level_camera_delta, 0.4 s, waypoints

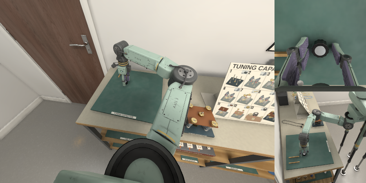R -90 465 529, 0 100 0, -23 0 -97, 50. Base. Camera 494, 0 74 67, 100 0 0

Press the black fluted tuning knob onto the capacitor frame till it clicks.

R500502500500500500470 B500500500
